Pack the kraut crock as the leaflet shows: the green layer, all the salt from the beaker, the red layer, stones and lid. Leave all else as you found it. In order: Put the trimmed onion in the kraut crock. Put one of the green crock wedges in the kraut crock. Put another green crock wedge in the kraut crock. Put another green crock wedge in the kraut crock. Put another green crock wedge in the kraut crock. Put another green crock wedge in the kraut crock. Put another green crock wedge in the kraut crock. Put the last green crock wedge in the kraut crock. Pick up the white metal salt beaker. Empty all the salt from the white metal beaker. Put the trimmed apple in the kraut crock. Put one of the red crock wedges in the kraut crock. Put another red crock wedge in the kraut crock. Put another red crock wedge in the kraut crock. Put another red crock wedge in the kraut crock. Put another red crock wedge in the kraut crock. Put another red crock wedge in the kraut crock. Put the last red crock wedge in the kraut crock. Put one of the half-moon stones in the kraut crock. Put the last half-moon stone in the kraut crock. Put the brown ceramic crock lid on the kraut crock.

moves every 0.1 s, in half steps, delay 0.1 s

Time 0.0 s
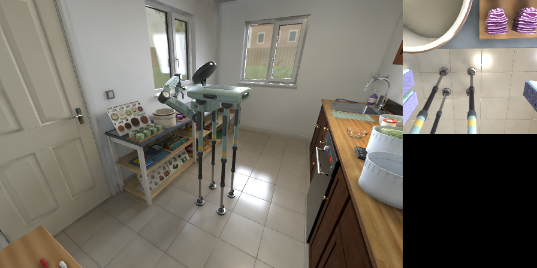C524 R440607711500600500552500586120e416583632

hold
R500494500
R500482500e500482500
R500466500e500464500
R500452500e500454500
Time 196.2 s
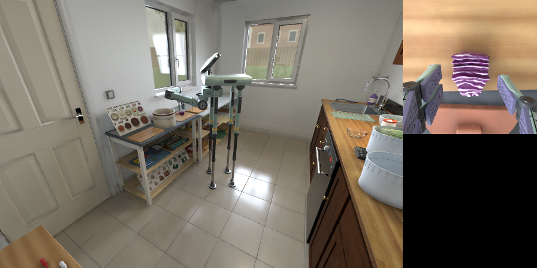C524 R436654781508600495447500415068e416590695

R503542499
R500534500
R500520500
hold
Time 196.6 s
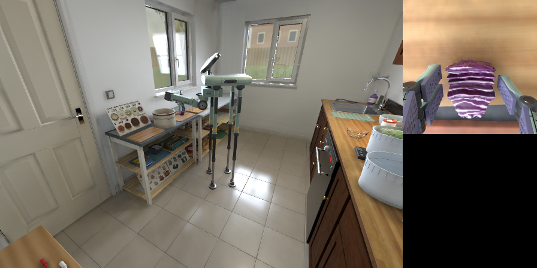C524 R436663781508600495447500415068e415593695

R500500500
hold
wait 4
R500500500500500500472
hold
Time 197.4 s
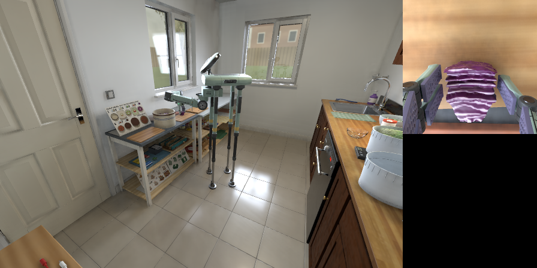C524 R436663781508600495447500415066e415593695

hold
hold
hold
hold
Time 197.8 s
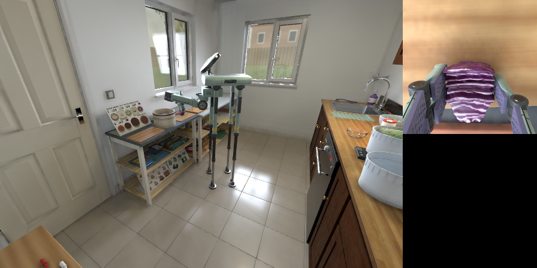C524 R436663781508600495447500415053e415593695

hold
hold
R500498500
R500480500
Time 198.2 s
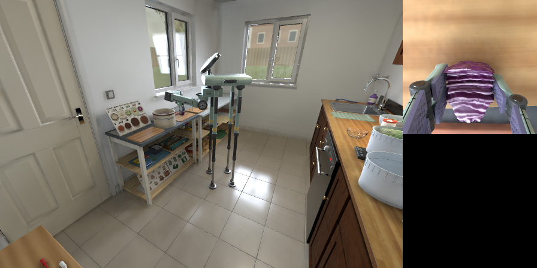C524 R436663781508600495447500415052e415593695

R499454497
R494424482
R487404462500496500500
R482404434501494498500e517468427
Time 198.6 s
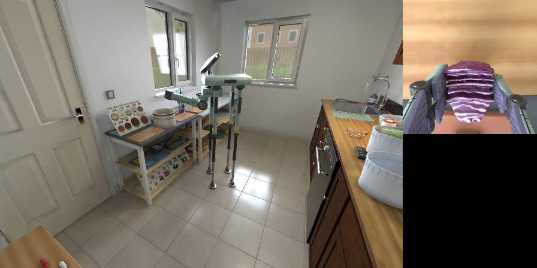C524 R435648777507600496448500414052e417586690

R475420409501492498500
R470428399498490499500
R469428392498488499500
R471430393498488499500
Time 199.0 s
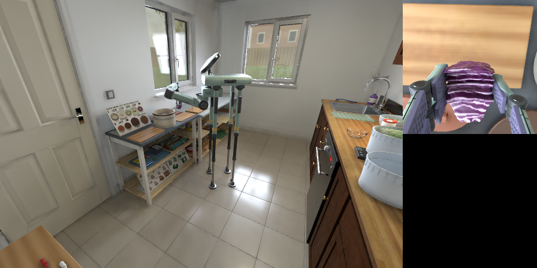C524 R429631756508600497454501411052e423581668

R469434392498488499500
R467448387496490498500
R466468382496490498500e548516409
R464486377498488499500e551530408
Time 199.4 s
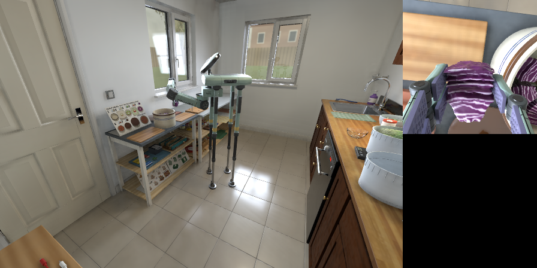C524 R422620732509600497462501408052e434581648

R463498374498488499500e566518408
R465504375498490499500e579498418
R466504378497490501500e577502428
R473502402499492502500e562502450
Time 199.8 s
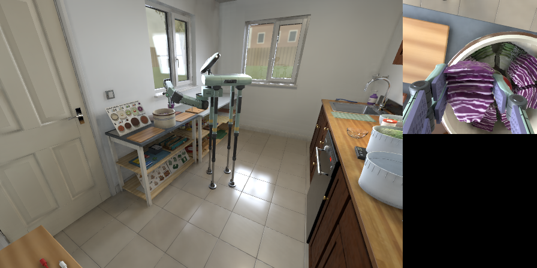C524 R414620706509600498469501405052e449584630

R479502431500494500500e552486469
R487500462e531482487
hold
hold
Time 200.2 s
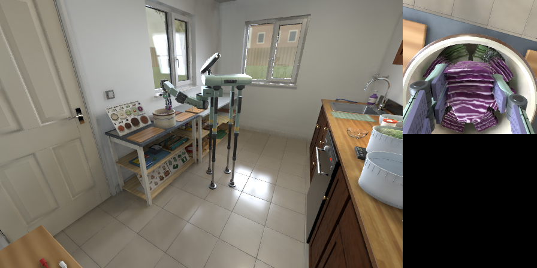C524 R412620696509600498472501404052e456582626

hold
hold
R500500500
hold
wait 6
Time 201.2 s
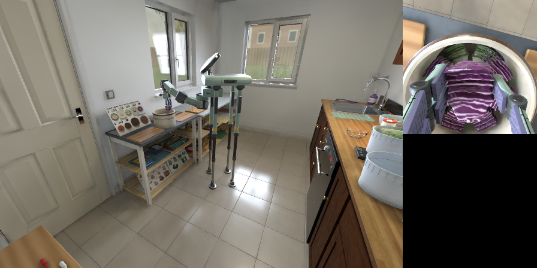C524 R411621696509600498472501404052e456582626

hold
R504522500
R510550497
R513582495
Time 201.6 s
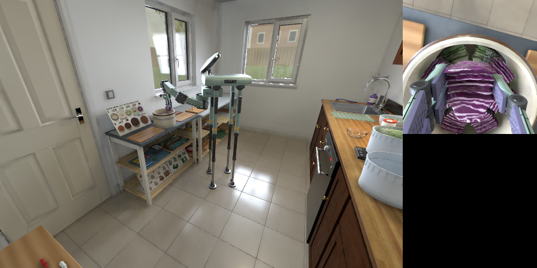C524 R412626696509600498472501404052e456584624

R513600495499500502500
R510594497
R505576498
R501554498
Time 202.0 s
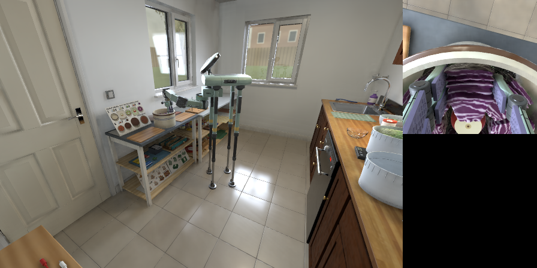C524 R414646695509600497472500404052e457593621

R500538500
R500520500
R502506501
R500500500
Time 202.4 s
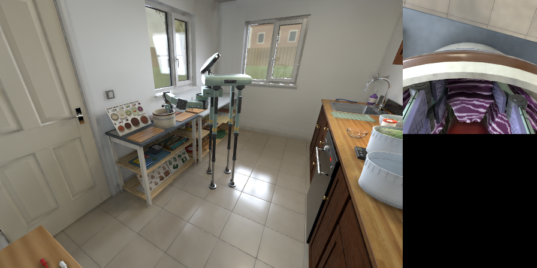C524 R414651695508600498472500404052e457595620

hold
hold
hold
hold
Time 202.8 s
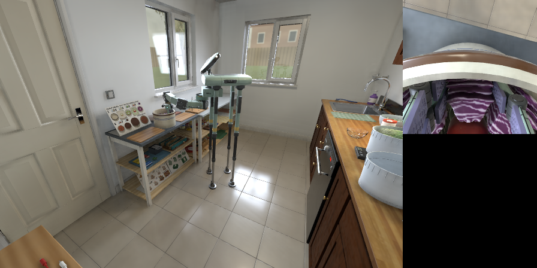C524 R414651695508600497472500404052e457595620

hold
R500502500500500500510
R500502500500500500507
hold
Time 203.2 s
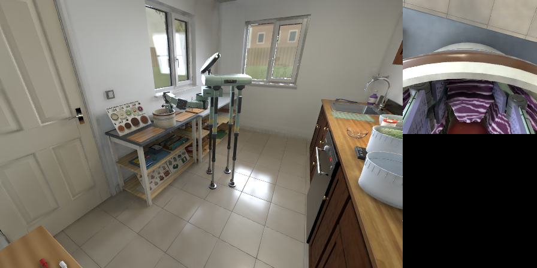C524 R414651695509600497472500404056e457595620

hold
R500496500
R500476500
R497450501
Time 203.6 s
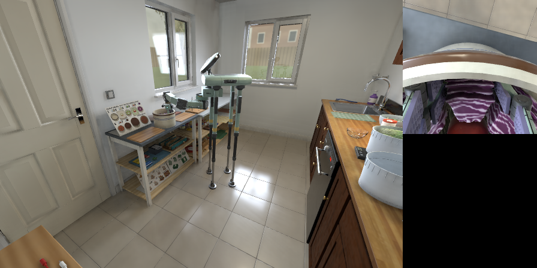C524 R414649695508600497472500404059e457594620

R492418503
R487398510500498500500
R484408543501486498500
R483434579501474498500
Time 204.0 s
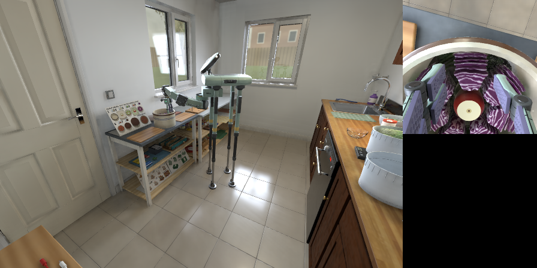C524 R412630699508600498476500403059e455584625

R483466610498462499500
R487490627498454499500e423474581
R487502631500450500500e417500585
R486506633502450501500e416518589
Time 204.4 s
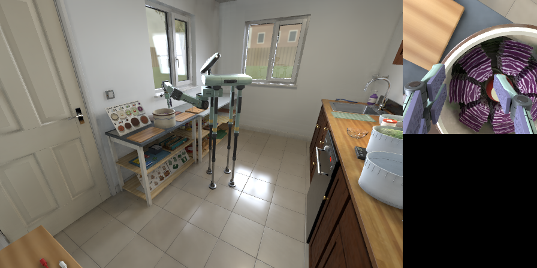C524 R409626725509600500508499400059e439577643

R487510631502450501500e429510594
R487514631501450503500e434516598
R487526627500452504500e443516602
R487540627500452506500e446528605
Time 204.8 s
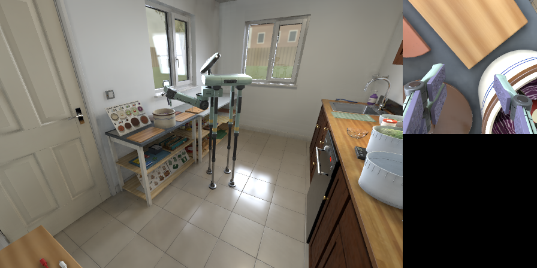C524 R406629753508600503543499410059e425580665

R488546623497450507500e456526607
R488550623497450507500
R487550620497452507500
R487546616497454507500
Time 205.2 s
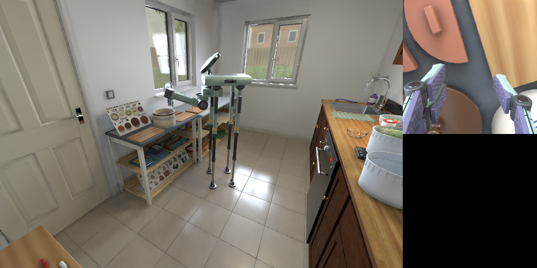C524 R404639779503600501572499431059e418583689

R489536589498464506500
R493526560498476504500
R495514528501488503500
R498506510
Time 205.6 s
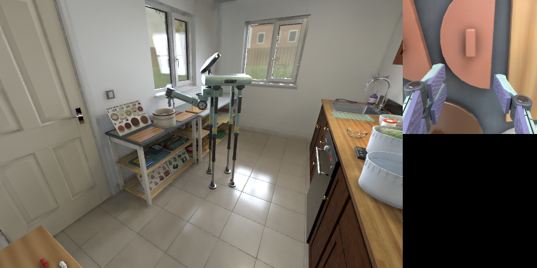C524 R403644793501600499584499446059e418585704

hold
hold
R500500500500500500500
hold
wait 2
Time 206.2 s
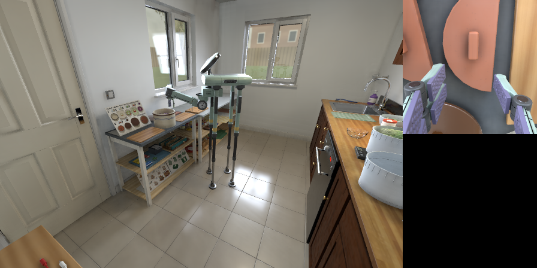C524 R402645793500600500584500446059e418585704

hold
hold
hold
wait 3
R506518507500500500485
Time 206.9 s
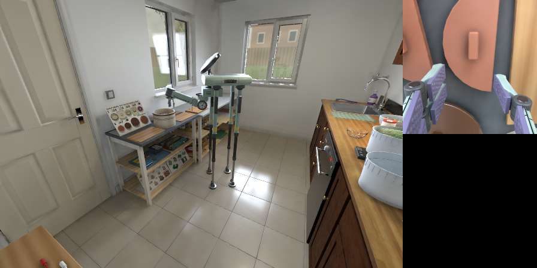C524 R402645793500600500584500446059e418585704

R514538514
R519558521
R523566523
R517564518
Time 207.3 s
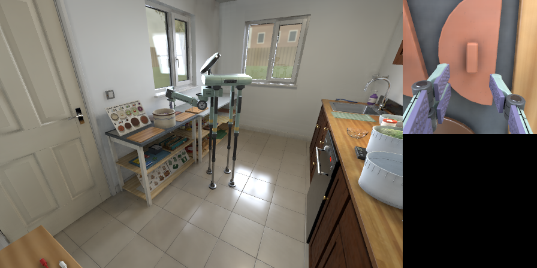C524 R406656797500600500584500446044e417589707

R509552510
R503544503
R502536501
R501520498
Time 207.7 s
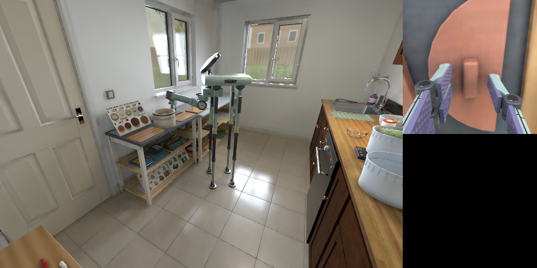C524 R407666798500600500584500446044e416594709

R500506500
hold
hold
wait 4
R500500500500500500460
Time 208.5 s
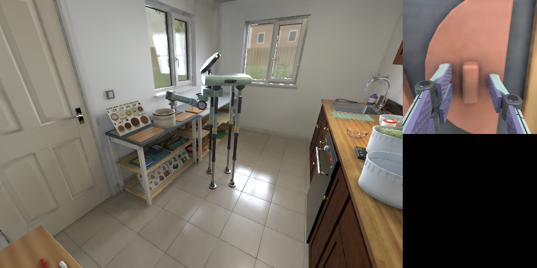C524 R407666798500600500584500446044e415594709

R500500500500500500460
R500500500500500500460
R500500500500500500463
hold
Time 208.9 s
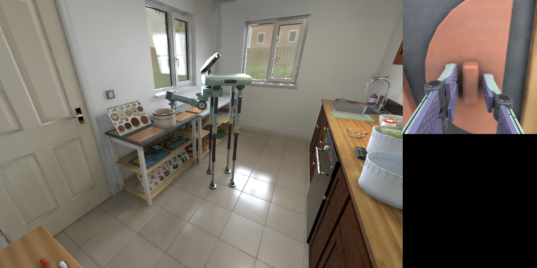C524 R407666798500600500584500446021e415594709

hold
hold
hold
hold
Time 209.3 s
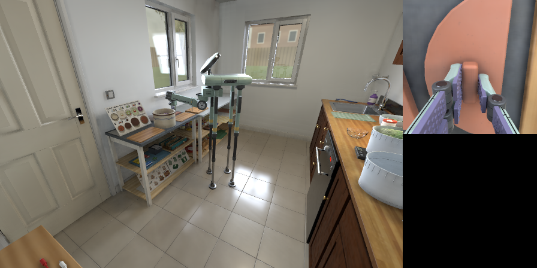C524 R407666798500600500584500446018e415594709

R500486500
R498462499
R499430491500510500500
R500404474500528500500e506466470
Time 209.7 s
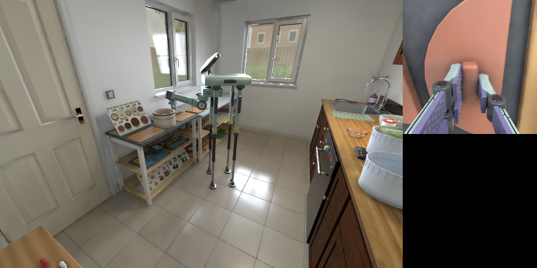C524 R407660797500600500583499444018e416591708

R500402452500550500500
R499412435500568500500
R501420425500580500500
R501420423500584500500
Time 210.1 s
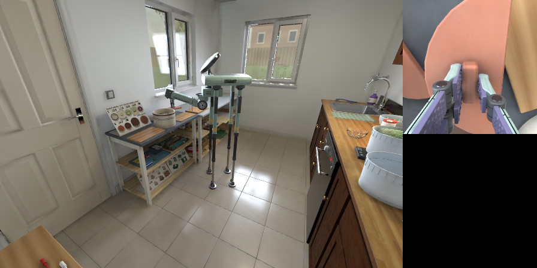C524 R407641784500600500548500412018e417585695

R501422425500582500500
R500422422498584499500
R499432418498582499500
R498444410500582500500e510512428
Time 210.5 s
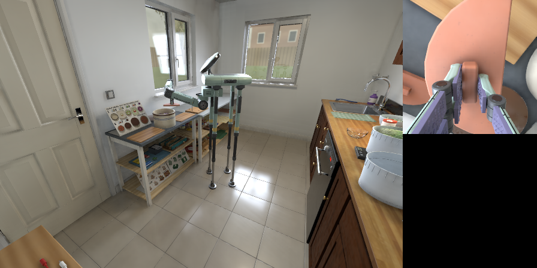C524 R407625768500600500488500401018e420582680

R498460400500584500500e512524418
R498480393498584499500e527508409
R499492392498584499500e538500403
R500496390498584499500e546498404
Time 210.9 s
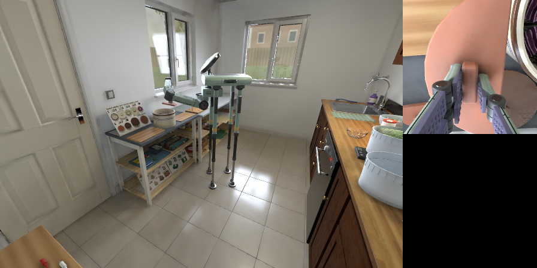C524 R407620745500600500431500427018e425585660

R499498392500582500500e553498407
R500498390498584499500e562494407
R499498392498582499500e559502418
R500498390498584499500e568502420
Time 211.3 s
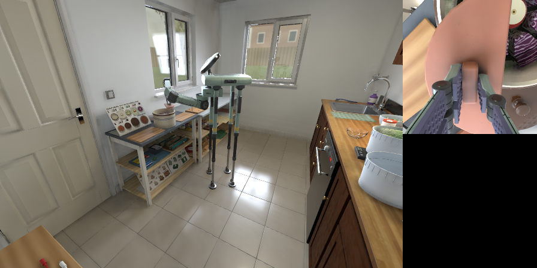C524 R406621722500600500402500481018e437585641

R500498394500582500500e574496426
R500498396500580500500e579490435
R498496415498566499500e563494452
R500498437498548499500e539506468
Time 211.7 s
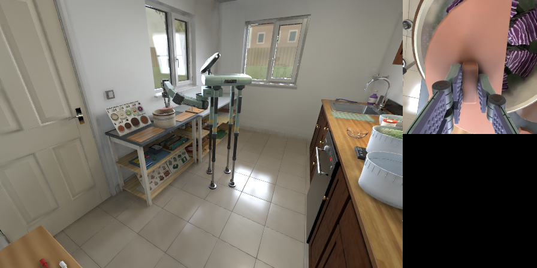C524 R406621701500600501407500537018e452585627

R499496465498528499500e515510485
Re505506493
R500496500500502500500
hold
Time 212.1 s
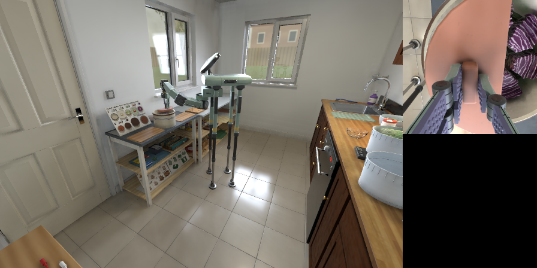C524 R406621696500600500412500548018e454587625

hold
hold
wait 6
R500512500e512486496
R500532500e519480495
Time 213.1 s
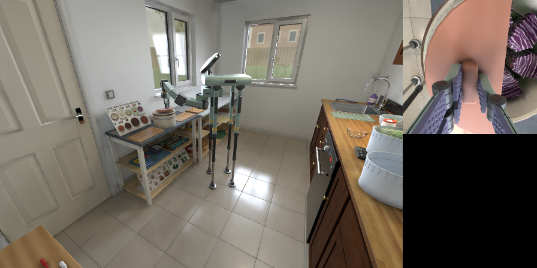C524 R406621696500600500412500548018e455586624

R500550500e511498494
R500556500e504518491
R502548501e499522491
R503536499e499520493
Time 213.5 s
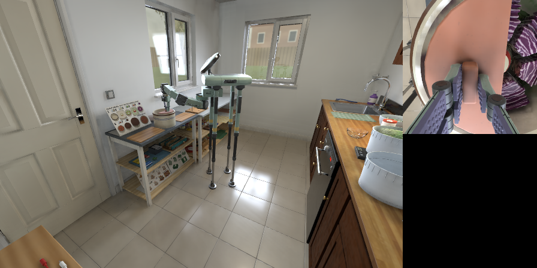C524 R406633696500600500412500548018e456588623

R500526500e500512496
R500520500
R500510500
hold
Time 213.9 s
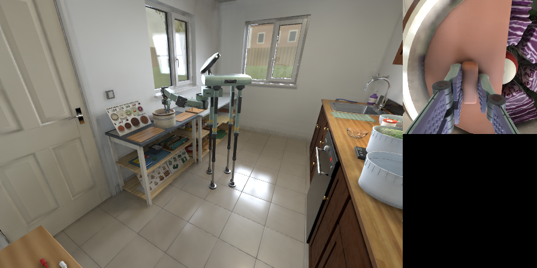C524 R406639696500600500412500548018e456590622

hold
hold
hold
hold
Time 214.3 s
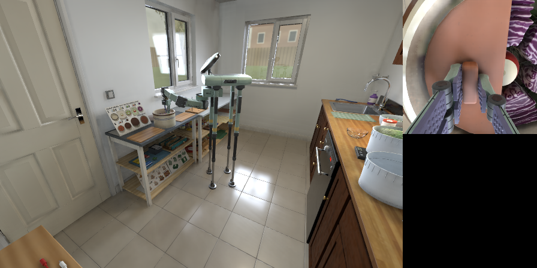C524 R406639696500600500412501548018e456590622

hold
hold
R500502500502500501522
hold
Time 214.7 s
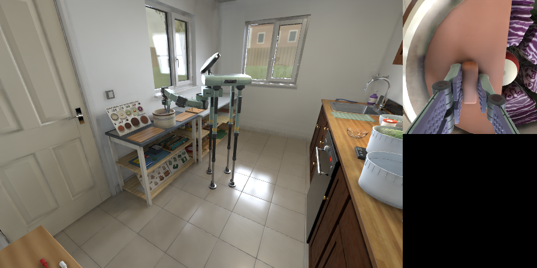C524 R406639696500600500412501548018e456590622

hold
hold
hold
hold
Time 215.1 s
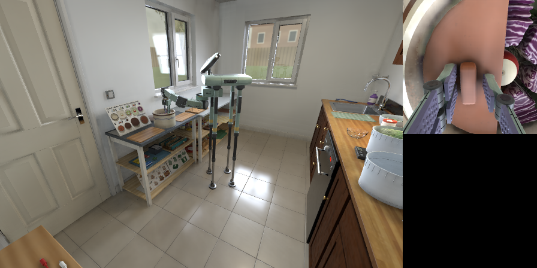C524 R406639696500600500412500548040e456591622

R500494500
R500474500
R496452509500502500500
R485436531500506500500
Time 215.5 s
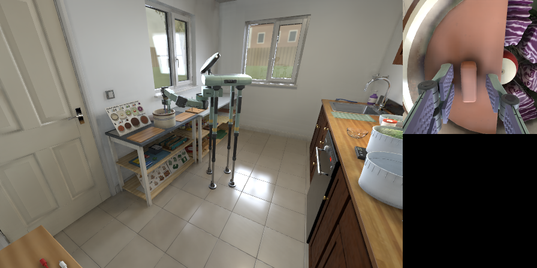C524 R406636696500600501412500548040e456588623

R476436559500516500500
R477464592498530499500
R482490618498542499500
R485504626500546500500
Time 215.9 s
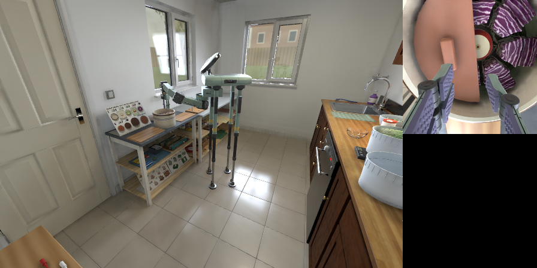C524 R402626712501600500422501562040e442583637

R485504626501546503500
R483504625501546503500
R482508627501546503500
R484516623500546504500
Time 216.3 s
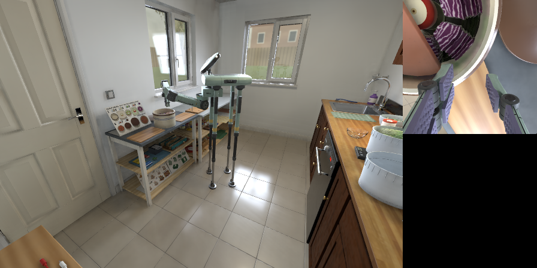C524 R398626739500600499447501585040e426583658

R483524625500548506500
R484530623498546510500
R484536623499546513500
R483538621499546513500
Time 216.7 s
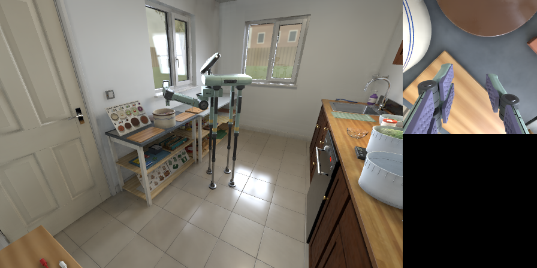C524 R395631765495600498479501598040e418586683

R481538620500546511500
R482538622502546512500
R485538621504546512500
R484536619505544513500
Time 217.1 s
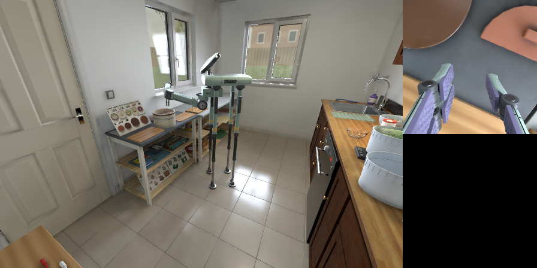C524 R392639791488599501513501599040e416591705

R484534606504540512500
R489526580503530510500
R492518551504520506500
R493508523
